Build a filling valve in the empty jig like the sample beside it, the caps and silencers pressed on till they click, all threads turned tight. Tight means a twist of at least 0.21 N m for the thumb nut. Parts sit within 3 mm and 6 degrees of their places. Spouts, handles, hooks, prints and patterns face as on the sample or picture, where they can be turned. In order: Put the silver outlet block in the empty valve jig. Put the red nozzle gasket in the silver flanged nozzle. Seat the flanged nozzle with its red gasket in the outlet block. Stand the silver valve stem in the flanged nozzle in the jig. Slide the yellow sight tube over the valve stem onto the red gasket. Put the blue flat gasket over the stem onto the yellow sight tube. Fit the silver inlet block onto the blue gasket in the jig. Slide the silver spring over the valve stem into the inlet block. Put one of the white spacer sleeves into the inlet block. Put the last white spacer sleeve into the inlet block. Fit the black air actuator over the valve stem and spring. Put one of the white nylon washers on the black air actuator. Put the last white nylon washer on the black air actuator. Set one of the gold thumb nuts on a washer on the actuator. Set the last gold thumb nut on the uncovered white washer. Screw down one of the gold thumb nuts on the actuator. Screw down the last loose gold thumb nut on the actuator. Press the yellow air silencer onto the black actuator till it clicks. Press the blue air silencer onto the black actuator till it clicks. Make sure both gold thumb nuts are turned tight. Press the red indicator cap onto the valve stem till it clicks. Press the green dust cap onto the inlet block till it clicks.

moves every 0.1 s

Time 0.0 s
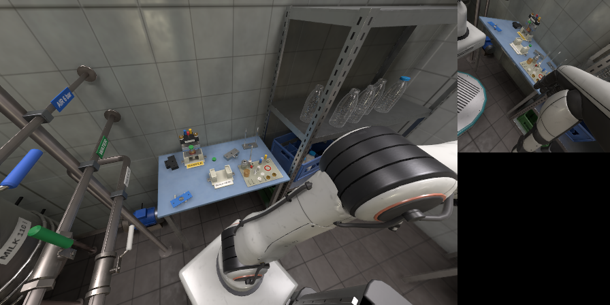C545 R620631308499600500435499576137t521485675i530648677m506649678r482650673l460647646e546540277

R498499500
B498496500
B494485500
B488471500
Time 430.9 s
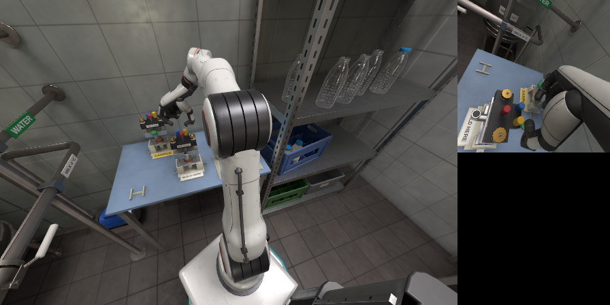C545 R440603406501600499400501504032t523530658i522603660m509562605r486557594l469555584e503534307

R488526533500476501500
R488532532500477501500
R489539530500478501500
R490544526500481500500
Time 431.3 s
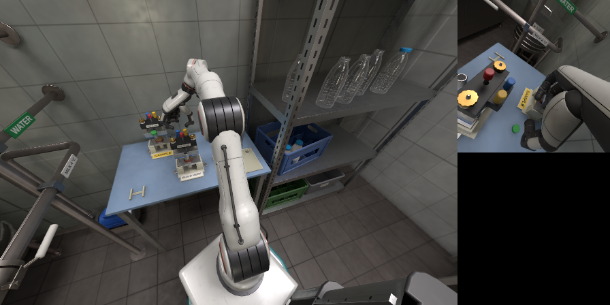C545 R435618419500600500405500469032t523530658i522603660m509562605r486557594l469555584e495549333

R492549522500484500500
R494550517500487500500
R495552512500491500500
R496550508500494500500
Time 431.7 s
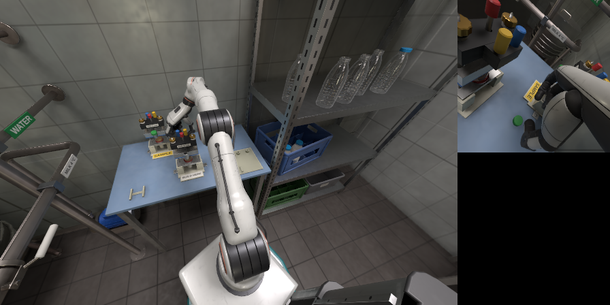C545 R433641426501600498412500453032t523530658i522603660m509562605r486557594l469555584e490565348

R498546504501496501500
R500538502
R501529500501500500500
R501517500501500500500
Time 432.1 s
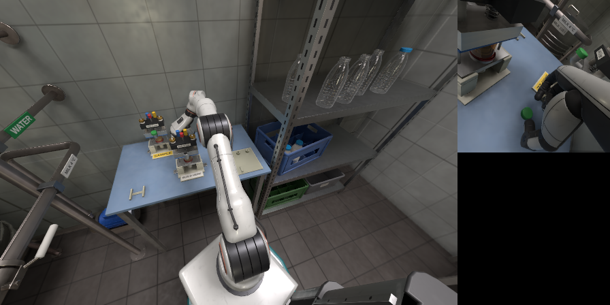C545 R432657427501600499413500450032t523530658i522603660m509562605r486557594l469555584e488571352

R500507499
hold
hold
hold
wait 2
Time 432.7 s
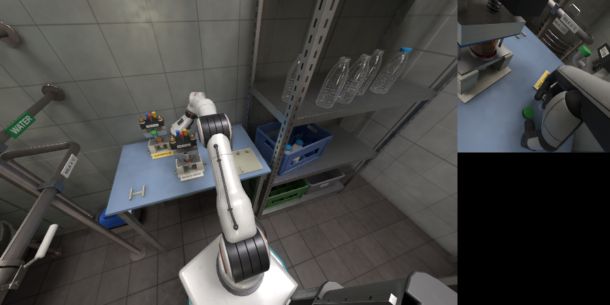C545 R432658427501600500413500450032t523530658i522603660m509562605r486557594l469555584e488571352

R500498499
hold
hold
hold
R501505499t501505496i501495496
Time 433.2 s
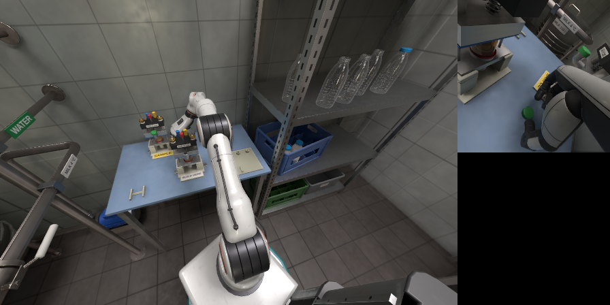C545 R432658427501600500413500450032t523530658i522603660m509562605r486557594l469555584e488571352

R501511499
R501512499i501496498
R500508500i500498500
R500504499t500501500
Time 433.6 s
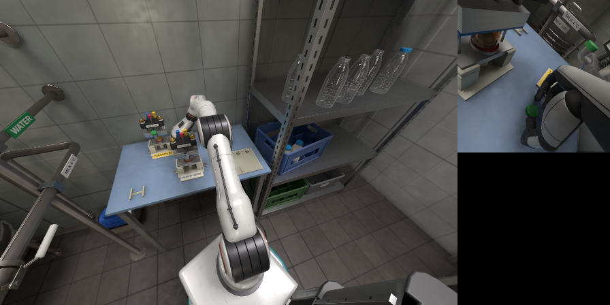C545 R432662427501600499413500450024t524535654i524598657m509562605r486557594l469555584e488573353

hold
hold
hold
Rt500503500i500497500
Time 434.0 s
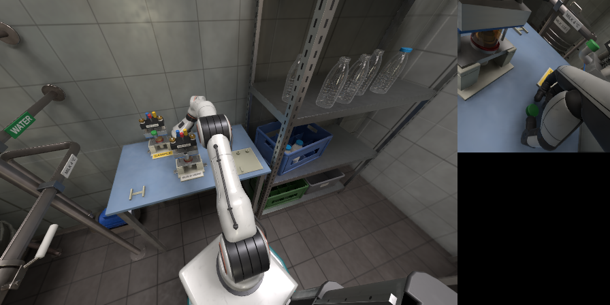C545 R432663427501600500413500450023t524536654i524597657m509562605r486557594l469555584e488572353

Rt501505500i501495500
Ri501495500
Rt500503500i500495500
Ri500495500
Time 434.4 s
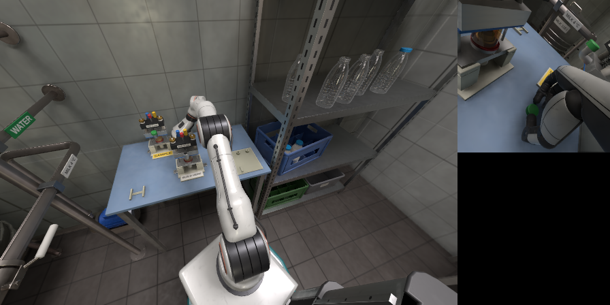C545 R432663427501600500413500450015t524541654i524591657m509562605r486557594l469555584e488572353

Rt500502500i501495500
Rt500503500i501495500
Rt500503500i501495500
Rt500499500i500499499
Rt500501499i500498498m500500499r500500499l501500499
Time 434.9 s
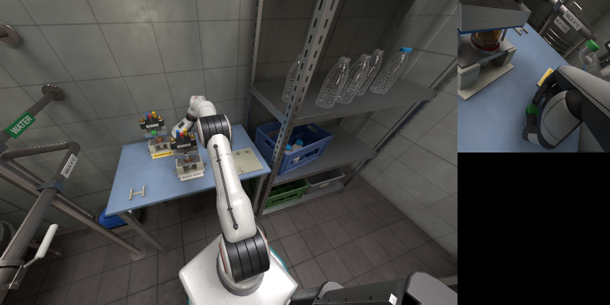C545 R432663427501600500413500450011t524542655i525586657m509562605r486557594l469555584e488572353

Rt500503499i500497498m500500495r500500496l501501496
hold
Rt501505499i501496499m500500495r500500496l501501496
Rt501504499m500500496r500500496l501501497
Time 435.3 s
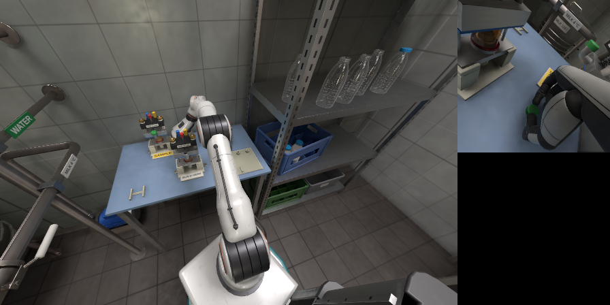C545 R432663427501600500413500450011t524542655i525586656m509562599r486557589l470557579e488572353

Rt500503499i500497499m500500496r500501496l500501497
hold
R500498500t500503499r500502498
R500496500r500501500
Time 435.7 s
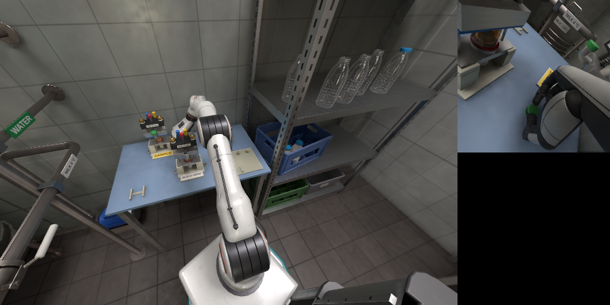C545 R432662427501600500413500450011t524542655i525586657m509562596r486558585l469558577e488573353

R501494499
R501491499
R500483499
R500475498500501500500
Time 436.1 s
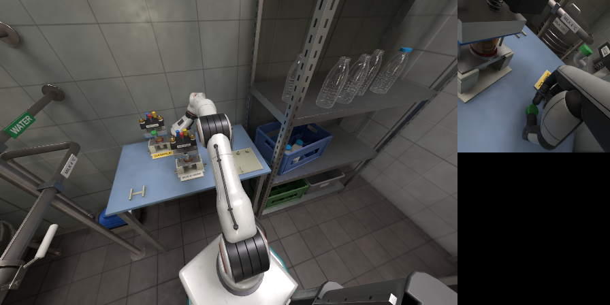C545 R432657427500600500413500451011t524542655i525586657m509562596r486558586l469558577e488571352

R501464497500504500500
R502456496500506500500
R502450494500510500500
R503449491499515500500
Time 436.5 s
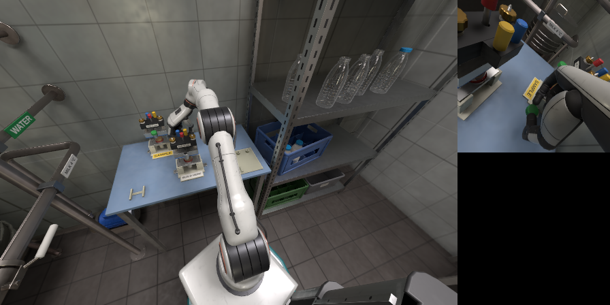C545 R433638425500600500407500462011t524542655i525586657m509562596r486558586l469558577e491563346

R504448488500520500500
R505450486500524500500
R506455485500527500500t500504498m500501499r500501499
R506461484500528500500i501496499m500501498r500501498l500500499
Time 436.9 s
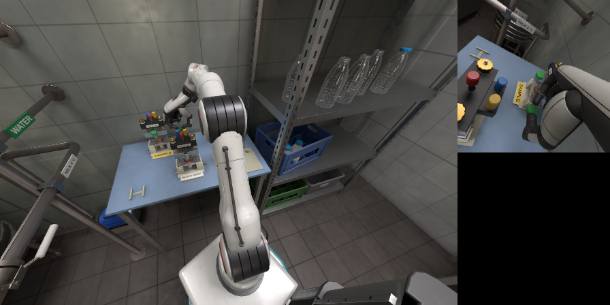C545 R435617420501600499400501499011t524542655i525586657m509562595r486559585l469558577e496546330

R506466483500529500500t501505498m500501497r500501497l500501498
R506470483501529500500i501495498m500501496r499501497l500501497
R506474484501529500500r499501497
R506477484501529500500m500500497r500501497l501501498
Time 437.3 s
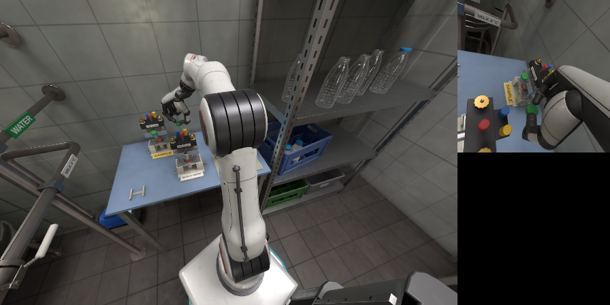C545 R437605413500600499410501543012t525542654i525586657m509564591r485560581l469559574e501535309

R506480483501529500500t500505498m500500498r500502498
R506482483501528500500
R506485484500527499500
R505487485500527499500
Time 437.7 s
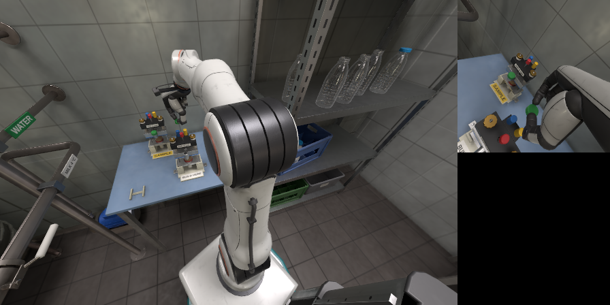C545 R440598407499600499436500577012t525542654i525586657m509564589r486561580l469559573e506531291

R505488485500527499500
R505489485500527499500
R506491485500528499500
R506493485500528499500
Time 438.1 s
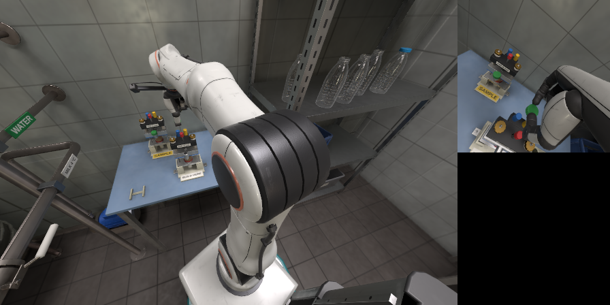C545 R442594400498600500473500596012t525542654i525586657m509564589r486561580l469559573e510530281

R506494485500528498500
R506496485499529498500
R506497485499530498500
R506499485499530498500
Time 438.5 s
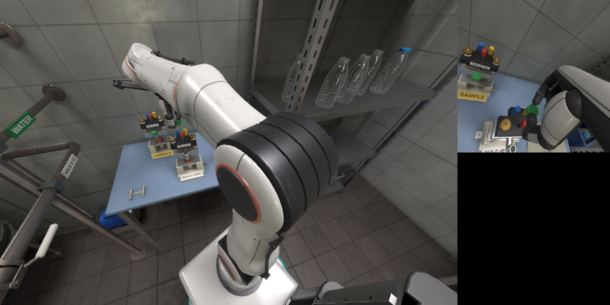C545 R445592393499600500518500598012t525542654i525586657m509564589r486561580l469559573e511530280

R506501484499530498500
R506504484499529498500
R505506485498529499500
R505508486498528499500
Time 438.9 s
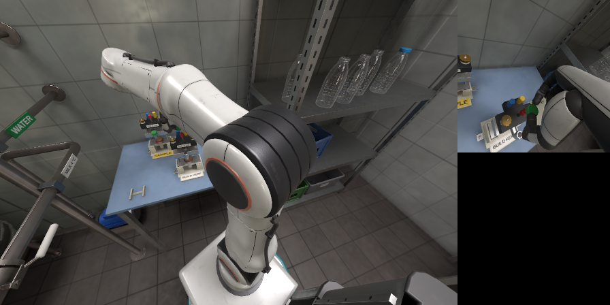C545 R447594387499600501558500581012t525542654i525586657m509564589r486561580l469559573e508530283

R505508488498522498500
R503506492498515498500
R502504496498508499500
hold
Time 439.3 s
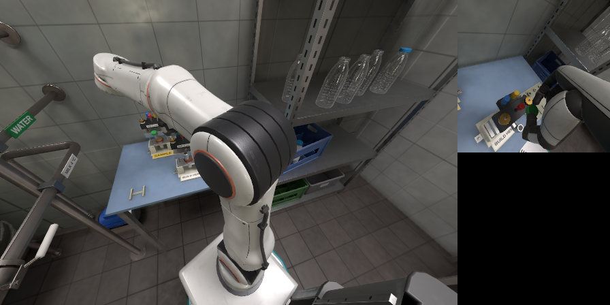C545 R449596384500600500573500569012t525542654i525586657m509564589r486561580l469559573e504530286

Rt500504499r500500499l500500499
Rt500503499i501497498m500500502r500499501l500499501
Ri500497499m500499504r500499503l501498503
Rm500499505r500499504l501498504
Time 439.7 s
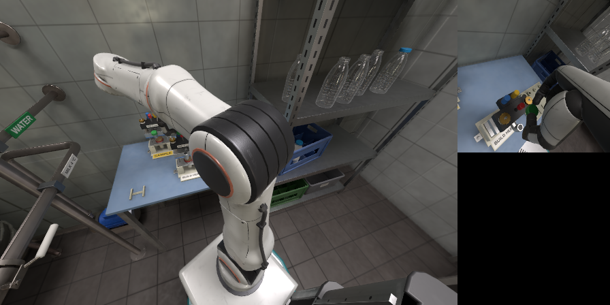C545 R448596384500600499573500569011t525542655i525586657m509563593r486560582l469558575e504530287

Rm500499504r500499503
R501500500
hold
hold
hold
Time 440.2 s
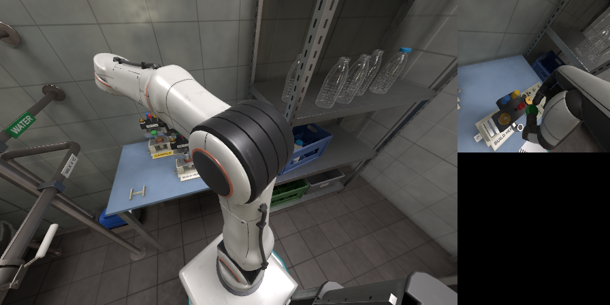C545 R449596384500600499573500569011t525542655i525586657m509562595r486559585l469557577e504530287

R502503496500507500500
R504509492500515500500
R504518489500521500500m500500501r500500501l501500501
R505527487500525500500
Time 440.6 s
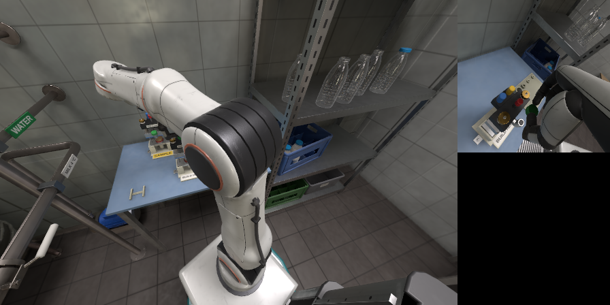C545 R450602380500600500587500549011t525542654i525586657m509562596r486559585l470557577e501531289

R505534488500522499500i501496498m500500499r499500500l501500500
R504537491499515499500t500504499r500500498l500501499
R502531495499508500500i501495498m500501497r500501497l500501498
R502522499t500505498m500501497r500501497l500501497
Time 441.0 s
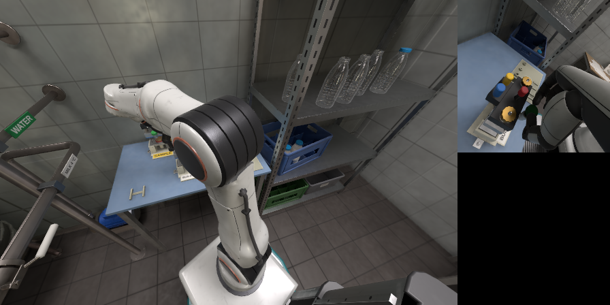C545 R451616377500600500595500531011t524542655i525586657m509563594r486560583l469558576e497532293

R502511499m500501496r499501497l500501497
R501502500500500500500m500501497r499501497
Rt500504499i501496498
Rt499503499i500497498m500500501r500500501l501500501
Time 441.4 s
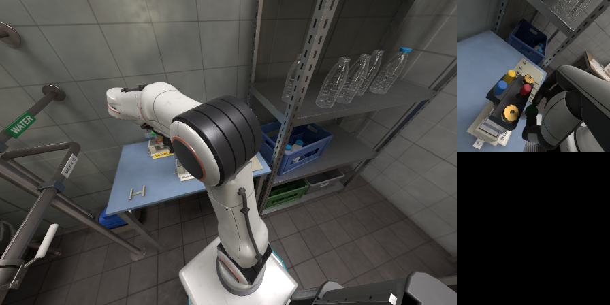C545 R451618377500600500595500530012t524542655i525586657m509564590r485560580l469559573e496532294

R501500499m500499503r500499503l501499502
R501502499m500499504r500499503l501499503
R502503500m500499504r500499503l501499503
R502504500
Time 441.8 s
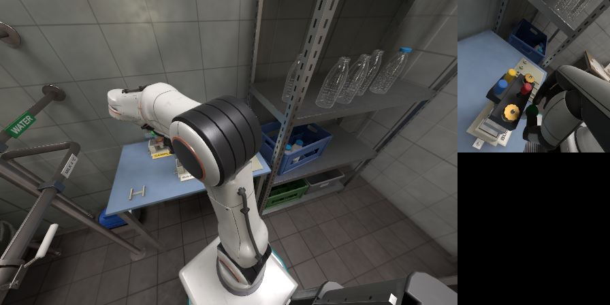C545 R451619377500600500595500531011t523542655i525586657m509562595r486559585l469558577e496532294

R501505500
R500505500
R501504499
R501504499
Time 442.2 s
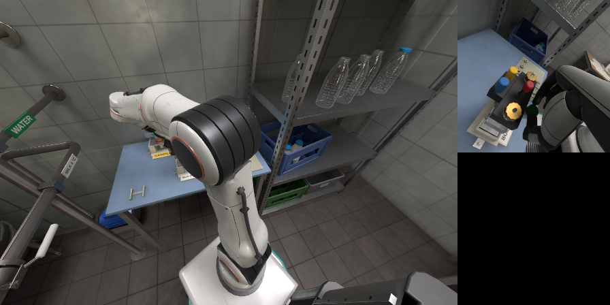C545 R451621377500600500595500531011t523542654i525586657m509562595r486559585l469557577e496532294

R501505500
R501503500
hold
hold
Rt502504498
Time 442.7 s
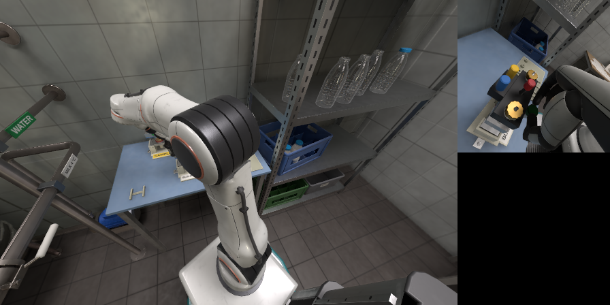C545 R451623377500600500595500531011t523542655i525586656m509562595r486559585l469557577e495532295

R501502500t502507497i501495498m500500499r500500499l501500499
R501504500t502510496i502492497m500501498r500501497l500501498
R501505500t502512496i502490496m500501496r500501496l500501497
R501507500m500501496l500501497
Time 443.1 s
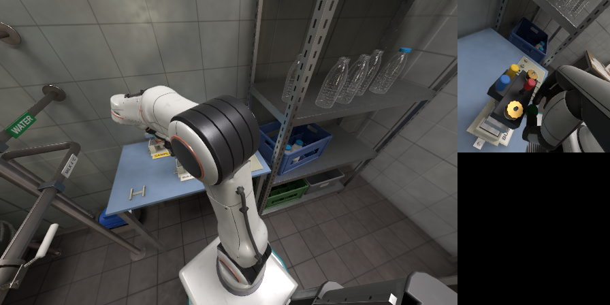C545 R451623377500600500595500531012t524542654i526586656m509563593r486560582l469558575e495532295

R501509500m500501497r500501497
R501511500m500500498
R501512500
R501513500
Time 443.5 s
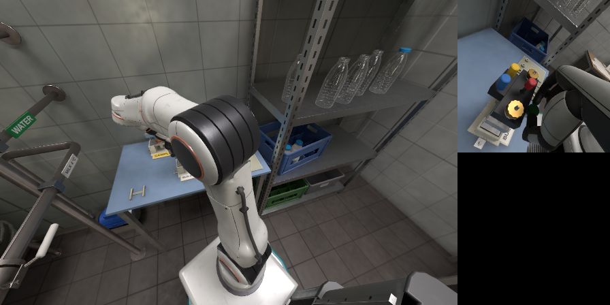C545 R447625374500600501595500530012t524541653i526586656m509564590r486561580l469559573e491533291

R501514500
R501515500
R501515500
hold
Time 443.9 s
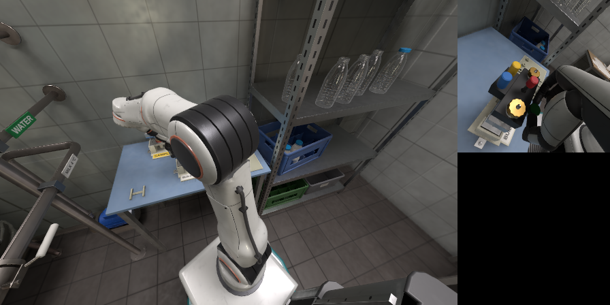C545 R447627374500600501595500530012t524541653i526586655m509564590r486561580l469559573e491534292

R501508500
hold
hold
R502500498
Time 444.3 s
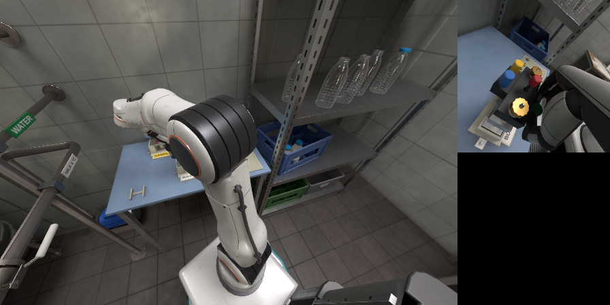C545 R451626377500600500595500531012t525542653i526585655m509564590r486561580l469559573e494533295

R502496498t500511498l500501499
R502496498
Rt500511496i501491496
Rl501500500
R501498499i501491496
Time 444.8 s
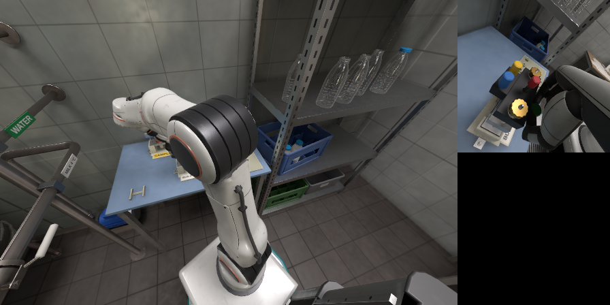C545 R451626377501600500595500531012t525541655i525585656m509564590r486561580l469560572e495533295

hold
hold
R501499499500500500500
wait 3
Rt500507497i501494497
Rt500502499i500498499
Rt500499500i500501500
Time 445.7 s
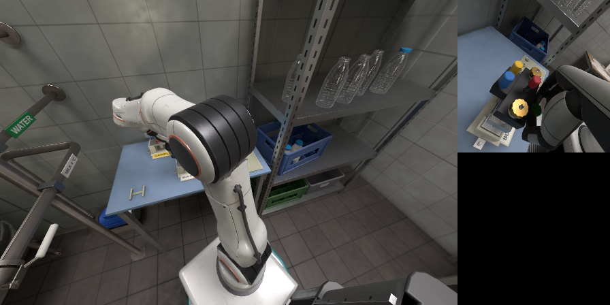C545 R451626377501600499595499531014t524540655i525586657m509564590r486561580l469560572e494533295

R501499499t500499500i500501500
Rt500498500i500502500
Rt500498500i500502500
Rt499495501i499508500m500499503r500499502l500499502
Rt499496500m500499508l501497504
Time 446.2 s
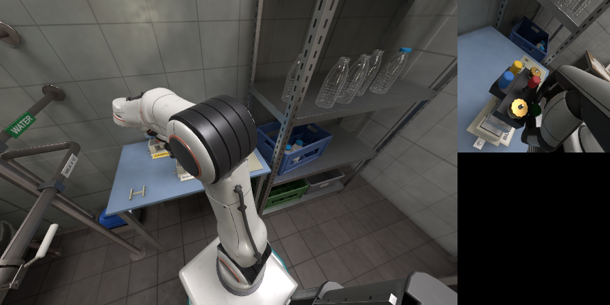C545 R451626377501600499595499531021t524536655i524593657m509563592r486560581l468559573e495533295

Rt499500500i499504500m500498510r500498509l501497508
Rt500503499m500499510r500498506l501499504
Rm499500507r500499503l500500502
Rr500500503l501500502
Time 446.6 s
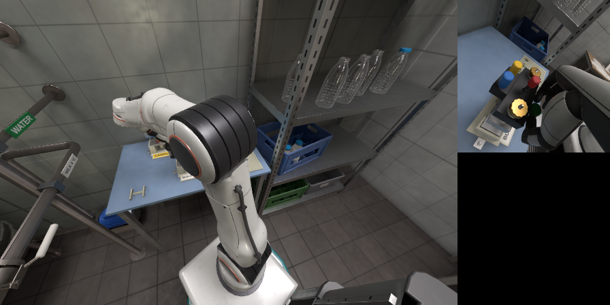C545 R451626377501600499595499531019t524538654i524595657m509562604r486558587l469557579e495533295

Rm500500502r500501505l500500504
Rl501500502
Rm500500501r500500503l500500502
R501497500r500499502l501500502
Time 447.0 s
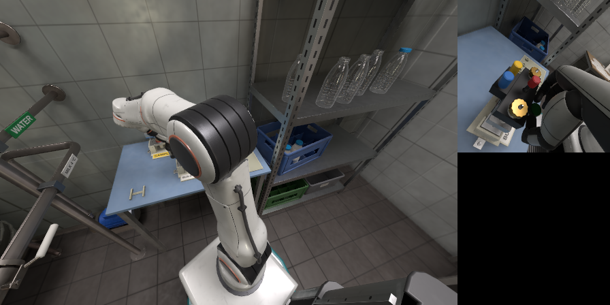C545 R451626377501600499595499531019t524538654i524595657m509561605r486558593l469556583e495533295

R501487499
R502477498r500499501l501499501
R506473496l500499501
R512473493
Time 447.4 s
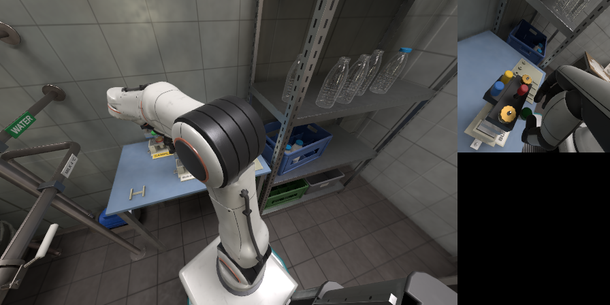C545 R453616376501600500595500531019t524538654i524595657m509561605r486557594l470555584e497532293

R522477487
R529481481
R532485480
R531490481
